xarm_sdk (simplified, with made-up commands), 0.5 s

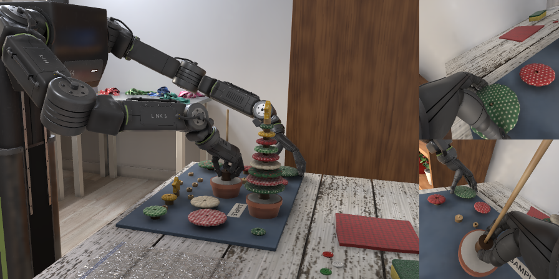R 553 -8 70, -12 32 -94, 94 34 0, 21, tips 13 22 104, 20 56 105, 6 54 105, -9 36 47, -18 35 43. L 676 209 28, -6 -34 -94, -98 18 0, 81, tips 13 15 101, 17 -93 103, 3 -91 105, -10 -89 102, -24 -86 86. Base. Camera 843 -1085 409, -29 93 -22, 95 30 1
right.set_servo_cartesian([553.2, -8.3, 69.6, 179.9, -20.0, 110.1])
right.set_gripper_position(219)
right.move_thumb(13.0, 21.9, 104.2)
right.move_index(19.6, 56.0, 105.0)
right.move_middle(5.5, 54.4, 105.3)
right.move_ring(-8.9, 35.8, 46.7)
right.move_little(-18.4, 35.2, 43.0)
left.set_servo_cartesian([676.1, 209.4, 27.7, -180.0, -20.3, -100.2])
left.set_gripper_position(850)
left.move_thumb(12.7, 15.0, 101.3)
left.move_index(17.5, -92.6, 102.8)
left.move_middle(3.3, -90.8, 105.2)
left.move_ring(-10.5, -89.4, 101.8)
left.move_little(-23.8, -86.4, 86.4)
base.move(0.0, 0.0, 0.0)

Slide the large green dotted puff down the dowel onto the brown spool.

right.set_servo_cartesian([553.3, -8.3, 68.9, 179.9, -20.0, 110.1])
right.set_gripper_position(326)
right.move_thumb(12.9, 15.5, 104.2)
right.move_index(19.6, 62.3, 105.1)
right.move_middle(5.5, 62.1, 105.4)
right.move_ring(-9.1, 36.0, 46.3)
right.move_little(-18.3, 35.2, 44.1)
left.set_servo_cartesian([676.0, 209.3, 27.6, -180.0, -20.2, -100.2])
left.set_gripper_position(807)
left.move_thumb(12.5, 0.7, 105.6)
left.move_index(17.7, -84.6, 105.4)
left.move_middle(3.3, -86.6, 105.9)
left.move_ring(-10.5, -84.9, 101.8)
left.move_little(-23.8, -84.4, 87.8)
base.move(-0.1, 0.1, 0.0)
